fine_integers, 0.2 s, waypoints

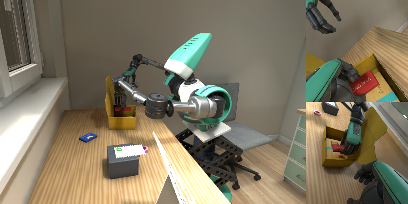R 405 -370 179, -1 0 -100, 77 64 -1, 47, tips 15 16 124, 21 78 125, 4 78 126, -12 78 122, -27 80 110. L 484 -180 82, -1 1 -100, 21 98 1, 34, tips 15 -21 124, 21 -70 125, 5 -70 125, -12 -69 122, -27 -66 109. Base. Camera 654 950 495, -29 -90 -31, -95 30 5
40500,-36950,17883,-13325,-28353,93,4664,1477,1605,12412,2106,7750,12549,370,7787,12555,-1232,7841,12175,-2714,8004,10972,48362,-17997,8239,-3376,-31125,-154,3438,1479,-2073,12435,2105,-7038,12537,467,-6982,12515,-1244,-6929,12151,-2726,-6577,10911,0,0,0

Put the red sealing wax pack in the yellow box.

40510,-36926,17893,-13324,-28354,98,4632,1487,1588,12412,2100,7733,12552,366,7790,12551,-1229,7844,12171,-2707,8020,10970,48426,-18037,4229,-3376,-31136,-143,1970,1463,-3874,12034,2073,-6103,12344,489,-6285,12314,-1239,-6607,12102,-2719,-6567,10911,10,8,2
